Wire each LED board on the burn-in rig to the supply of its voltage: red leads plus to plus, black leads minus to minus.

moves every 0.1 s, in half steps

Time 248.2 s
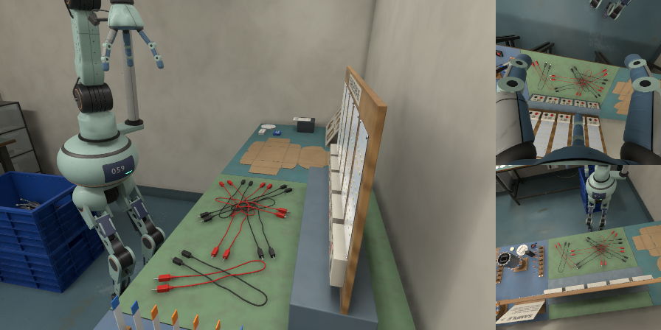C523 R414516462500600500556500583142t500418647i571541647m429541647e354462526

hold
B503499500
B511498500
B522495500
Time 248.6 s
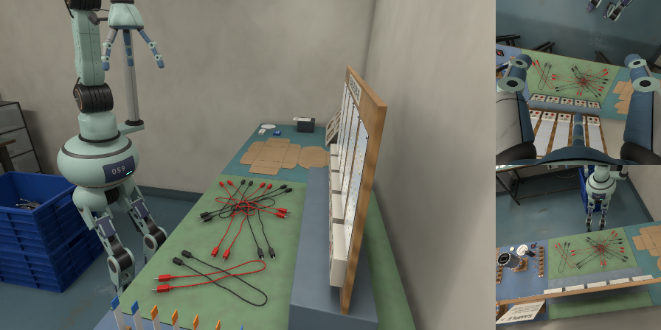C523 R415515461501600499556500583142t500418647i571541647m429541647e356462525

B534493500
B544491500
B551489500
B557488499
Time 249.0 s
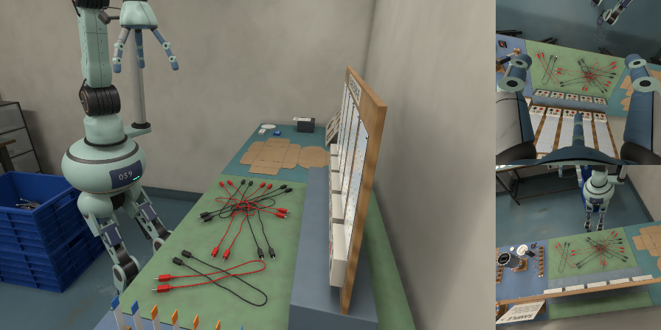C523 R430515446500600500556500583142t500418647i571541647m429541647e368462512

B562487499
B563486500
B563486500
B562487500
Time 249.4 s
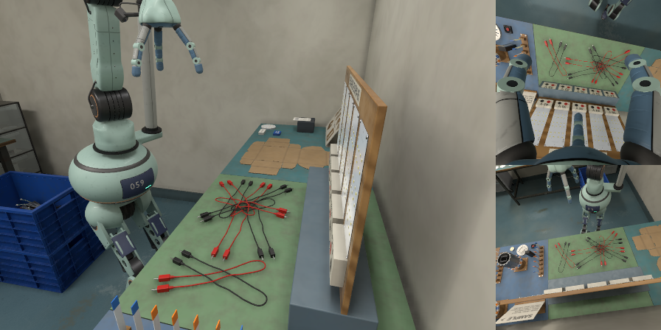C523 R450516425500600500557500582142t500418647i571541647m429541647e388462491

B558488500
B551489500
B545491499
B536493499
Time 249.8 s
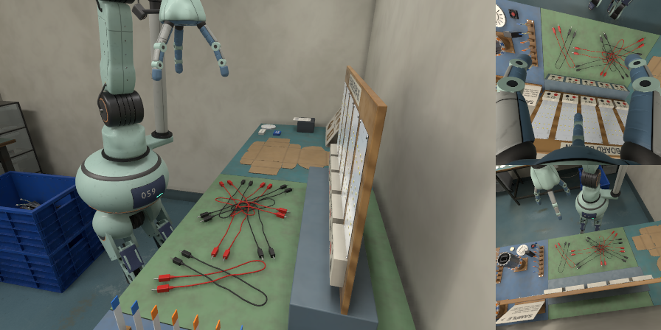C523 R464516410500600500557500582142t500418647i571541647m429541647e405462474

B525494500
B514497500
hold
hold
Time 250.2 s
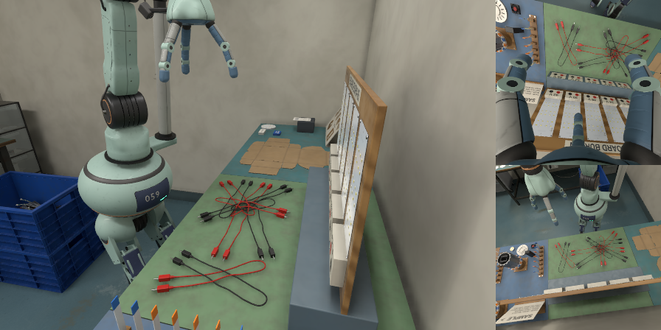C523 R469516404500600500557500582142t500418647i571541647m429541647e410462468

hold
hold
hold
hold
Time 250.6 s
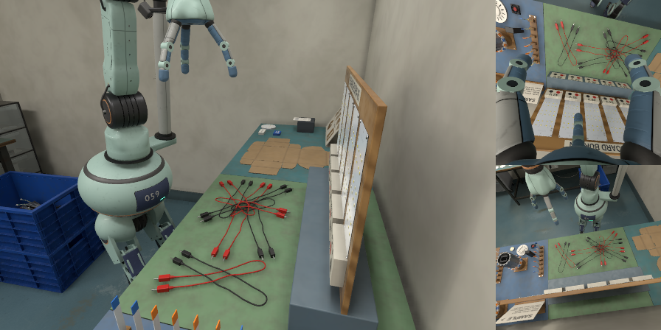C523 R469516405500600500557500582142t500418647i571541647m429541647e410462469

hold
R511524500496502499500t500503500i497498500m503498500
R525550497492504499500t500512500i490494500m510494500
R534572500490504498500i490494500m510494500
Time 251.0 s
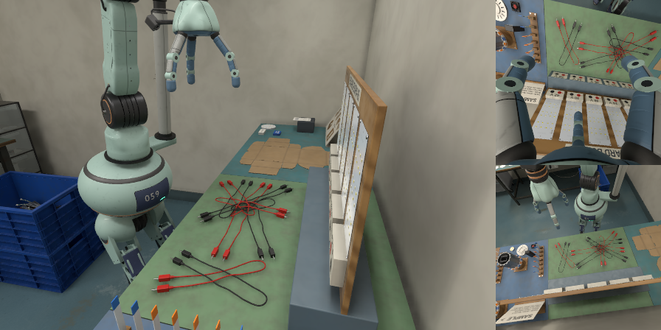C523 R472523404501600496558503581133t500426647i564537647m436537647e410463469

R541586505489508496500t500510499i491495499m509495499
R543590510488510491500t500507499i491495499m509495499
R543590516490512488500t500506500i490495500m510495500
R542588524490516486500t500506500i489494500m511494500
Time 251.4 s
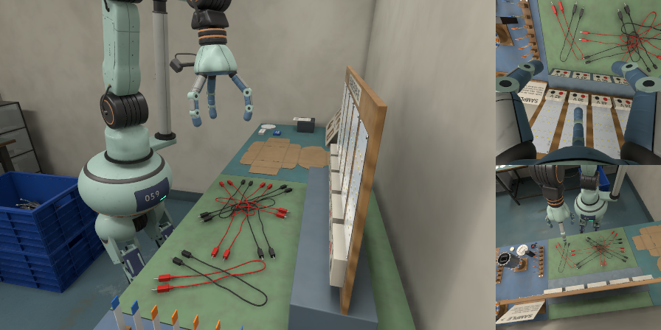C523 R482543407506599488565505576109t500435646i553531647m447531647e412463469

R542586531494520483500t500506500i489494500m511494500
R539584538495524479500t500507500i490494500m510494500
R536580541498526478500t500508500i490494500m510494500
R527560536501524481500t500508500i490494500m510494500
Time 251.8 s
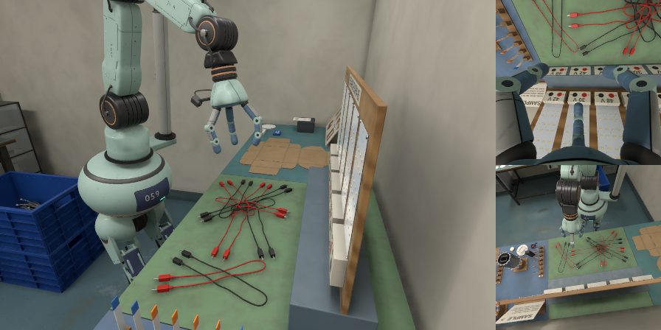C523 R490560415517597483578497563085t500444646i541524647m459524647e413463470

R517542528502520484500t500509500i490494500m510494500
R515534523503516486500t500509500i490494500m510494500
R513532522503516486500t500511500i490494500m510494500
R515538529506522483500t500512500i490494500m510494500
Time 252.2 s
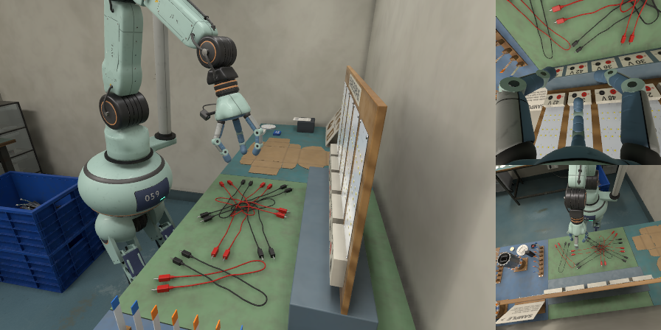C523 R494568420526595482585487551059t500456646i529517647m471517647e414463470

R519544535508528479500t500512500i490494500m510494500
R516544536508530479500t500512500i490494500m510494500
R513540535510530480500t500512500i495497500m505497500
R511538532511530481500t500512500i495497500m505497500
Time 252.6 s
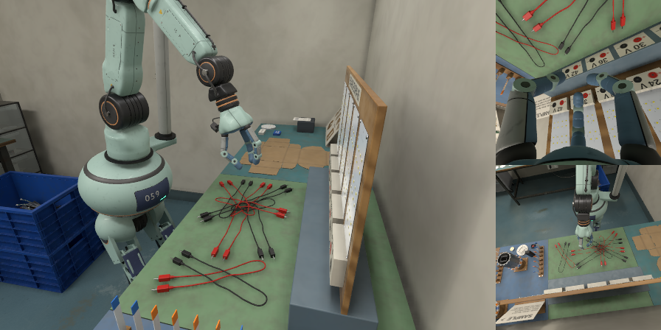C523 R498577428536592482591470529034t500471647i520511647m480511647e416464470

R511534528511530481500t500512500i496498500m504498500
R510530525513530482500t500503499i494496498m506496498
R509528527513530482500t500510495i483490491m517490491
R508528524513530482500t500503499i496498498m504498498
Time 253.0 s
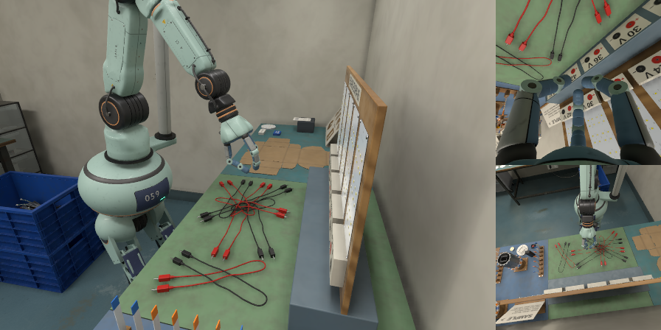C523 R500584434544588481590456504011t500481644i509505643m491505643e418464470

R507526522513530482500t500510497i491495495m509495495
R507524522513530483500t500498503i509505505m491505505
R507524522515530484500t500499500i502501501m498501501
R508522518515530484500t500496502i508505504m492505504
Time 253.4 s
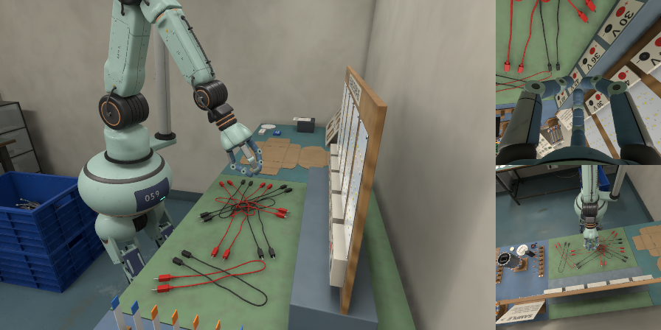C523 R501589437550584480583447482013t500483645i512506644m488507644e422466469

R506522517515530482500t500498501
R506522517515528482500
R505524515515528482500
R506524513517530483500
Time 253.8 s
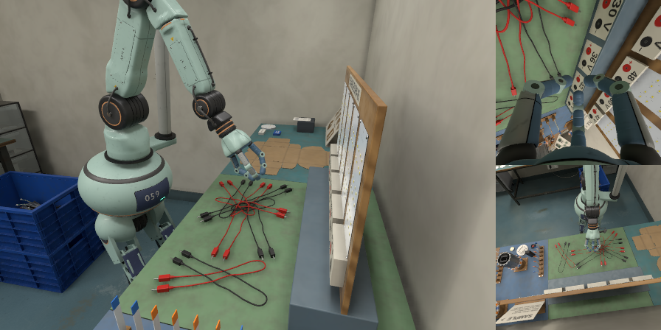C523 R503594441556580477566440455021t500481646i516509646m484509646e427468468

R506524513516530485500
R508524512517530483500
R508528512517528483500
R508530512517528483500
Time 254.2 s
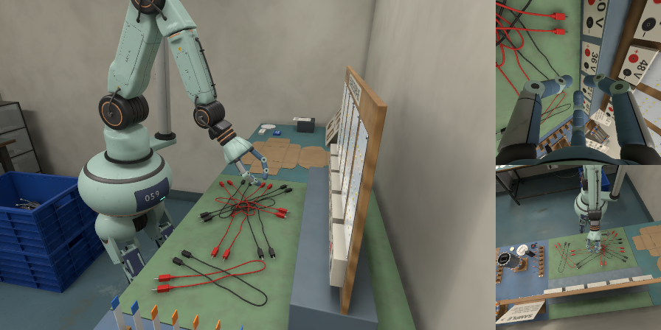C523 R505600443560576474547441434021t500481646i516509646m484509646e434471467

R508530512515528482500
R508528512514522486500
R507524509511516489500
R506520507510514491500
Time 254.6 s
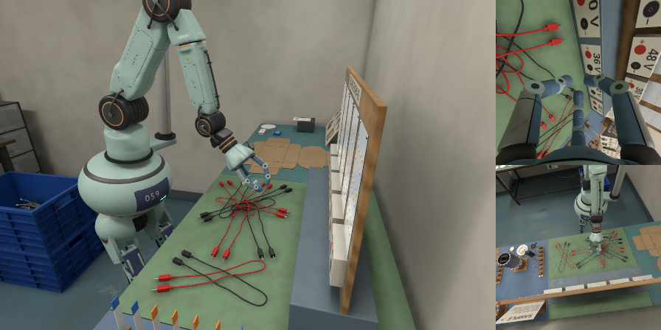C523 R506605445563572472531444423021t500481646i516509646m484509646e442476467

R505520508510514491500
R507524511511514489500
R508530512511514489500
R510532512511514489500
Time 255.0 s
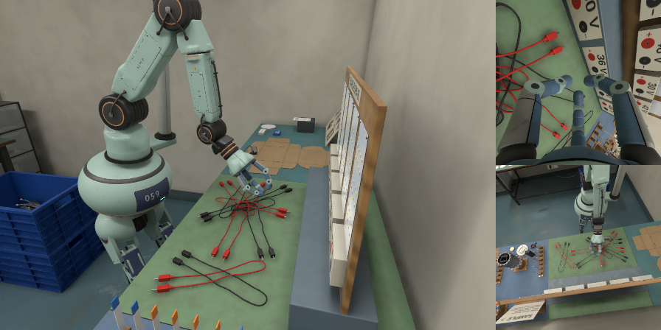C523 R508611448565570471518448416021t500481646i516509646m484509646e449481466

R511534515511514489500
R514552525514514486500
R517570534517516483500
R515568533516512485500
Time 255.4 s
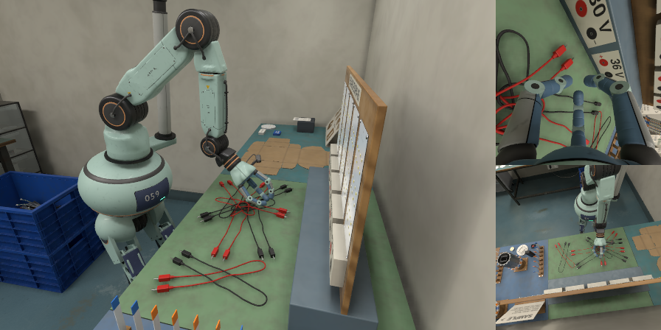C523 R511622453569566470503457410021t500481646i516509646m484509646e461493468

R509550527512506490500
R503524514506502496500
R500508504
hold
hold
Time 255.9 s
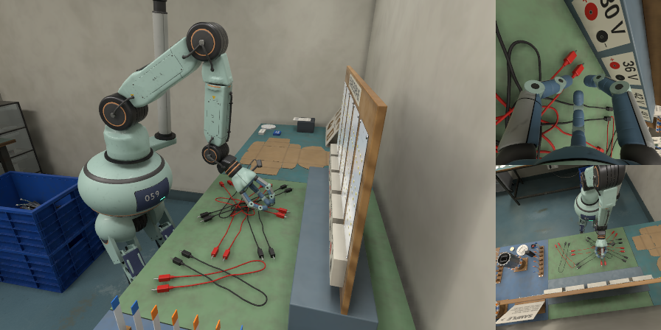C523 R512629456571565472498462408021t500481646i516509646m484509646e468501469

R518504492501498498500
R536510484500496496500
R534522483
R527528491
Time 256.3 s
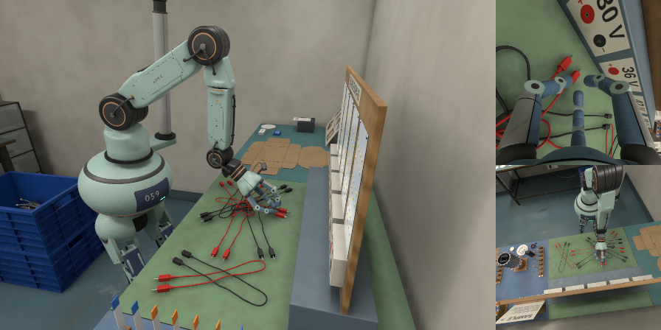C523 R518631454573563473499462408021t500481646i516509646m484509646e469504467

R520526493
R517518494
R513512494
R510506497t500504500i497498500m503498500
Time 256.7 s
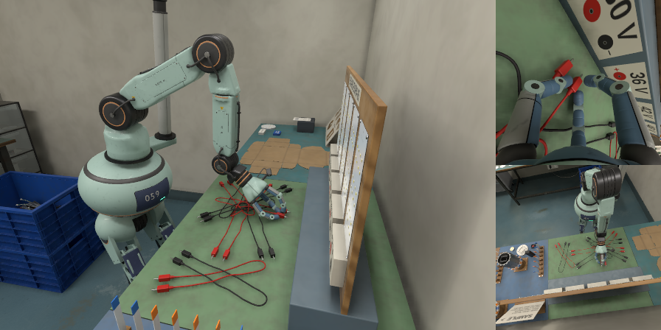C523 R522635453573563473499462408021t500481646i516509646m484509646e472509466

R505506498
R503506499i496498500m503498500
R500506500t500503500i496498500m504498500
R500508500t500498501i496498500m499500500
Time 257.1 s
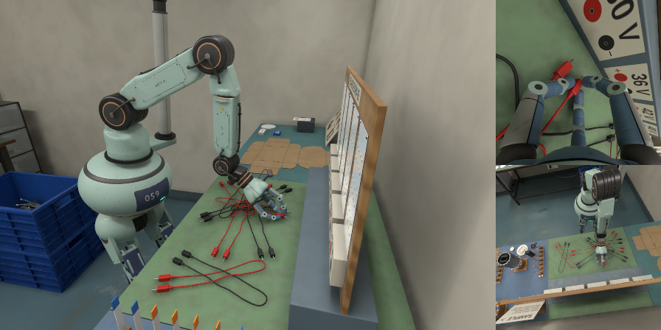C523 R523636453573563473499462408014t500486646i512507646m487509647e472510466

Ri496498500
Rt500502499i496498497m505495497
Rt500506498i492495495m510492495
Rt500509496i489494492m514490492
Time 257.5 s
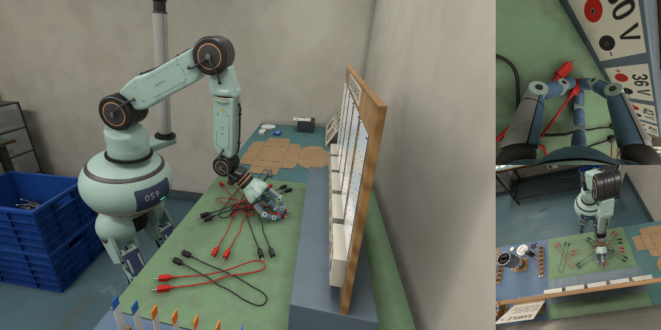C523 R523636453573563473499462408009t500487645i508505645m488509646e472510466

R497498497i491495495
R496490499
R495478502t500506497i494497497m510492494
R492472504t500505498i497498498m508493495
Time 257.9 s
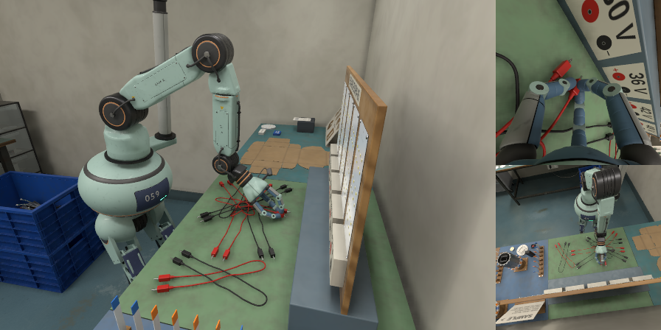C523 R522634453573563473499462408006t500487645i505503643m489509646e471507466

R495482502
hold
hold
hold
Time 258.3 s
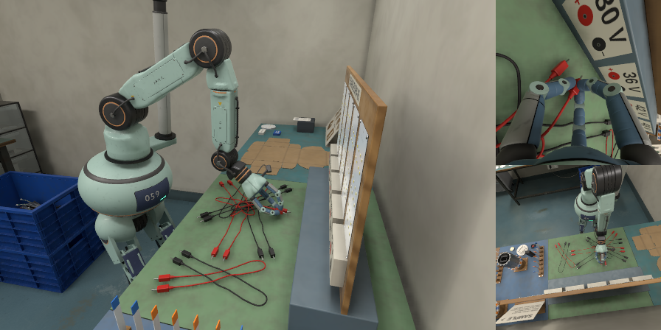C523 R522632453573563473499462408007t500487646i506503643m489509646e470505466

hold
R498498499500502500500
R498488499501514498500t500511495i492496495m513490492
R497478501500528496500t500516492i486492490m520486487
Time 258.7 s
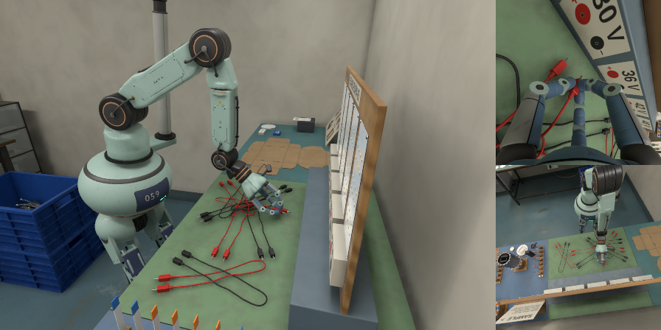C523 R521631453572563472497462408007t500487646i506503643m489509646e470504468

R490470498497534497500t500516491i485492489m520486486
R479464492497536497500t500516490i484491488m521485484
R467464485497536497500t500518489i482490486m524483482
R458468480497536497500t500520487i480488483m526482478
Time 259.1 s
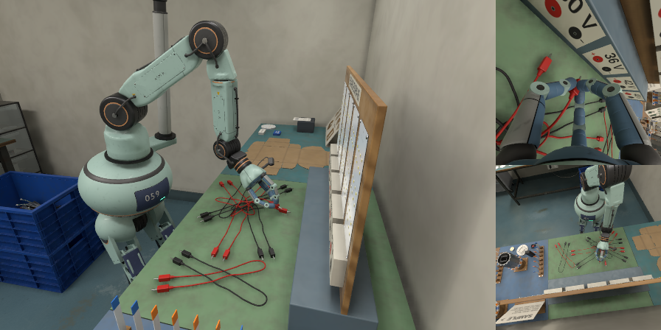C523 R517623450563560452470461413004t500488645i504503643m490509646e467499475

R454474474497536497500t500521486i479488482m528481477
R452480474497536497500
R450486473496538499500t500521487
R449490472494538498500
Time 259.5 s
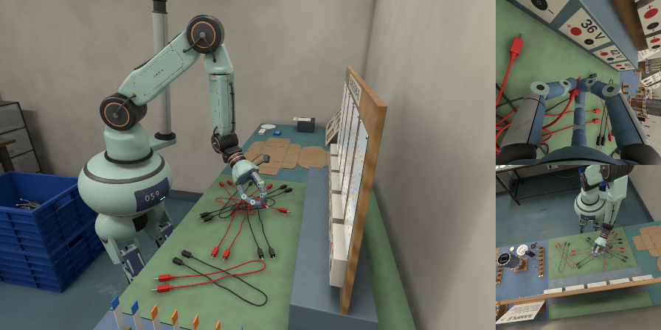C523 R506619444549558435447461425004t500489645i504503643m490509646e465496479

R449494472494536498500
R449496472496536499500
R449500470496536500500
R449504470496536500500
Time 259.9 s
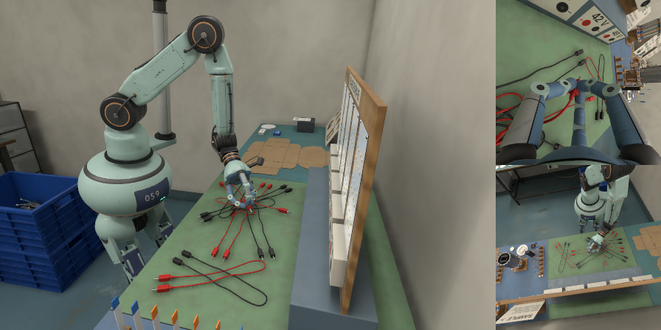C523 R494617437531555423429460443004t500489645i504503643m490509646e466496479

R449506470494538500500
R449508470494538500500
R451512471496536500500
R451514471496534500500t500516491i486492489m521483483
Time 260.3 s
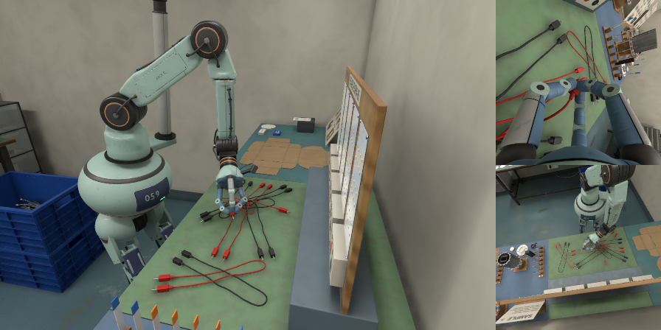C523 R482619431509552415416458466004t500489645i504503643m490509646e468500478

R451518471496536500500t500514492i488493491m519484485
R453524472496536500500
R459530474496536500500
R464534476495536502500
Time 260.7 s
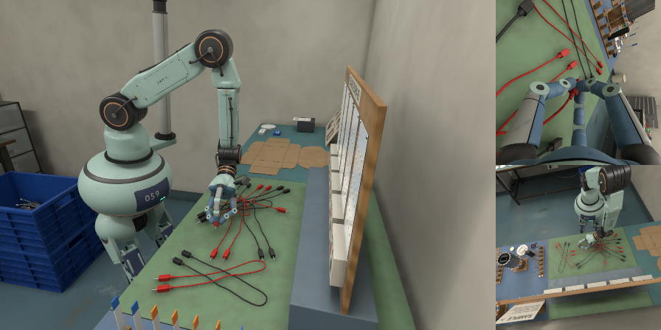C523 R472624424485549414410457491004t500488645i504502643m489508646e472507473

R475536482495536502500
R483536487495534502500
R492530493497534503500
R498524495497532501500
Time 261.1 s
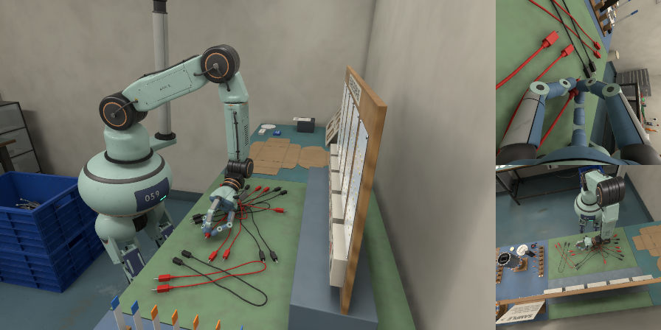C523 R467632422462545420412456517004t500488645i504502643m489508646e476517469

R501520498497520501500
R500518500
R500514500
R501510498501500498500t500512494i491495494m515488490
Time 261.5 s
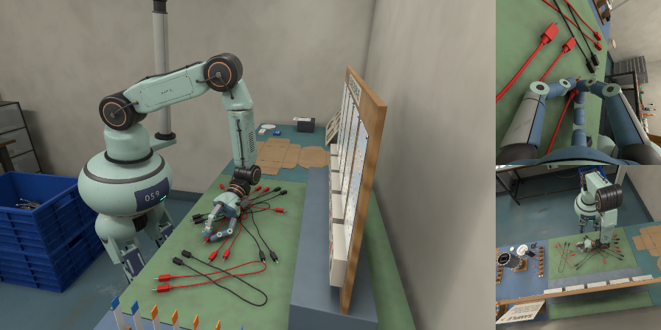C523 R467635422455544423414455525004t500488645i504502643m489508646e478522468

Rt500504498i497498498m505496497
Rt500499500i501501500m499500500
Rt500497500i503502500m497501500
Rt500497500i503502500m497501500
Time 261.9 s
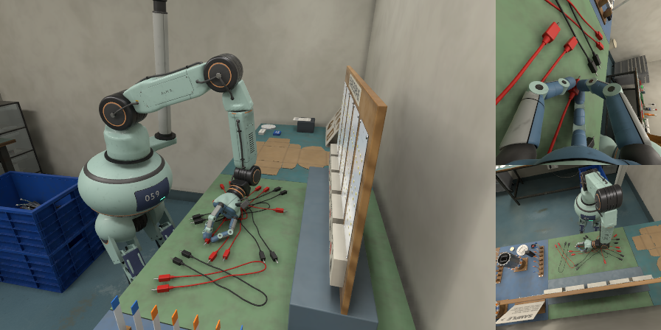C523 R467636421455545423414456525008t500486645i505503643m488510646e478522468

hold
hold
hold
Rm498501500
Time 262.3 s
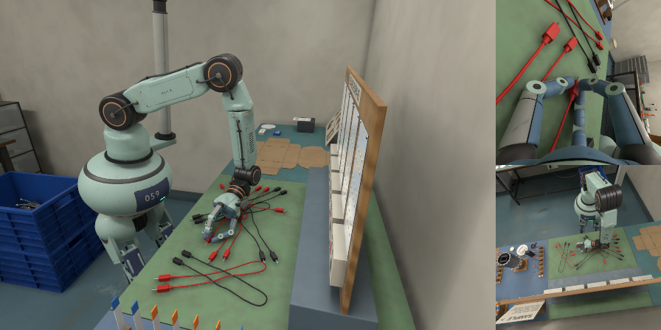C523 R467636421455545423414456525011t500484645i507504643m487510646e478522468

R500498500
R499494502t500501500m497501500
R504484508i502501500m498500500
R508476512t500499501i506503502m499499501
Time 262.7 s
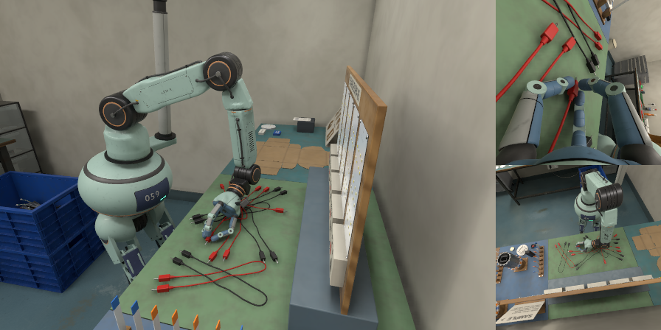C523 R467635422455545423414456525013t500484645i508504643m485511646e478521468

R505482508t500497501i507504503m499499501
Ri506504503
R500500500i504502502
Rt500499500i503501501
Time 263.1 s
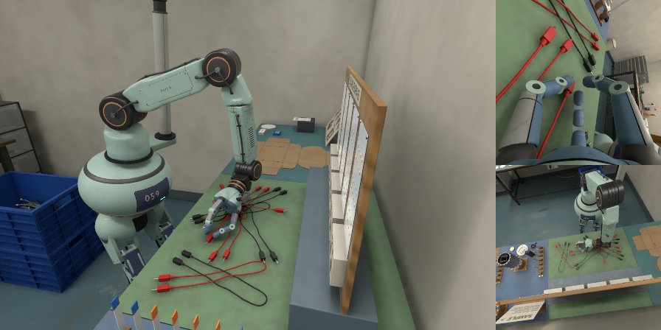C523 R467632423455545423414456525020t500482646i515509646m484510647e477519469

R504498500502498501500i502501501
R517492496508490496500
R534486489514482492500
R554480482518476492500
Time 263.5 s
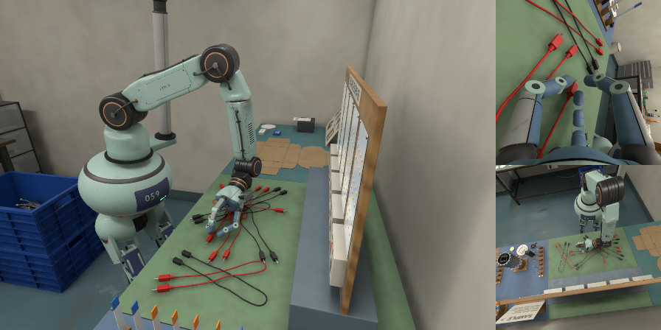C523 R470631422459549423412457519022t500481646i516509647m484510647e475514469

R566478478521474491500
R557486479520476493500
R536494484515482495500
R518498492508488496500
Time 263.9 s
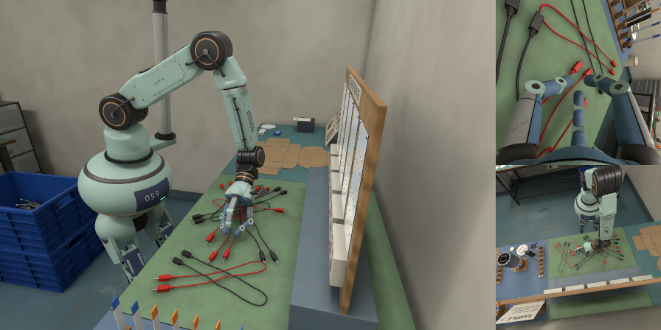C523 R484628418477562425408461496022t500481646i516509647m484510647e470506466

R505500498
R500500500501500498500
R500500500
R500500496
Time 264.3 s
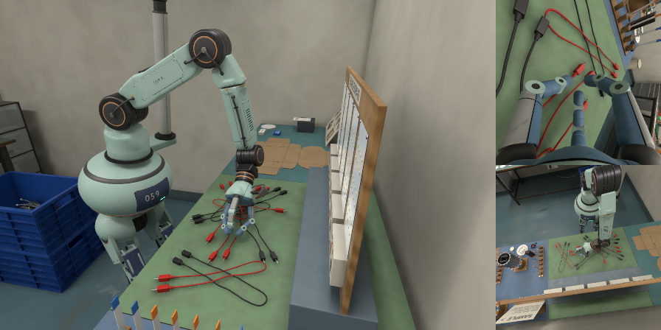C523 R484628418479563426408462493022t500481646i516509647m484510647e470505466

R491506473
R484512451503502499500
R485522456
R490528469500500500500
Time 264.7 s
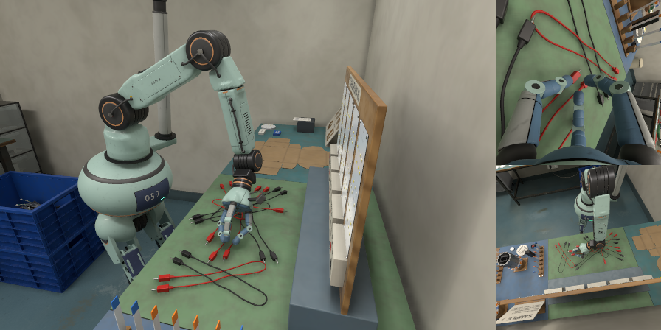C523 R482631410478564427408462494022t500481646i516509647m484510647e469507460

R494528481
R496520483
R495512485
R498506489t500504500i496497500m504497500
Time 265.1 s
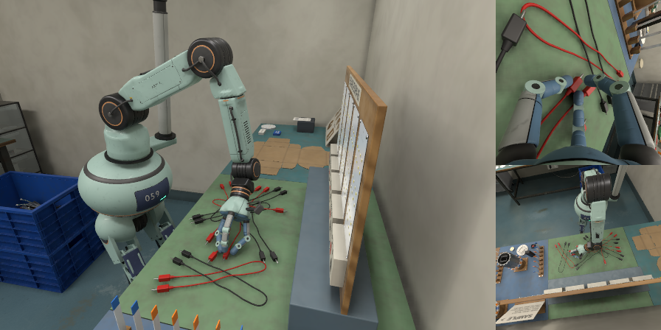C523 R481635406478564426408462494022t500481646i516509647m484510647e470511456

R500506496
Rt500504500i495497500m504497500
R498504499t500504501i495498500
R498506499t500502499i496498498m504497498
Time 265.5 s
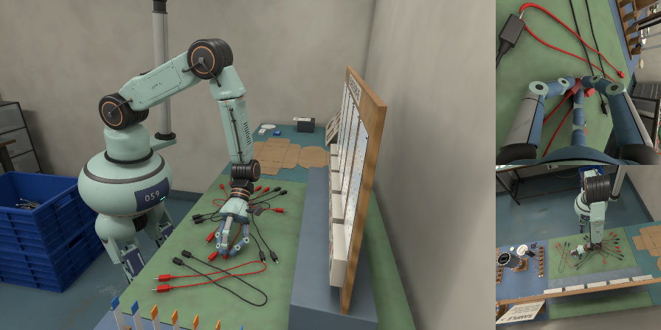C523 R481636405479564426408462494014t500485646i512507647m487508647e470512456

Rt500506497i491495495m510493495
R498506499t500510495i487492492m516489491
Rt500511495
hold
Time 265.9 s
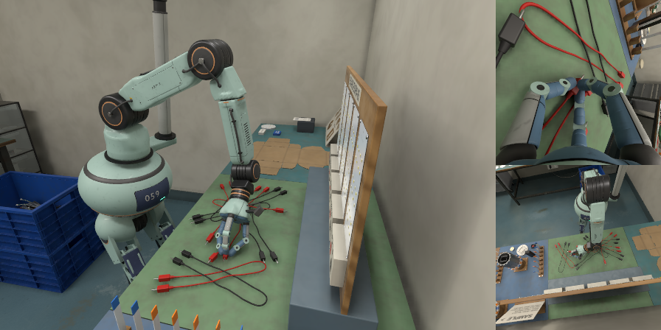C523 R481636405479564426408462494006t500488646i506503644m489509647e471512456

R500498500
R499490502
R500478506
R502472507t500507497i497498498m510491494
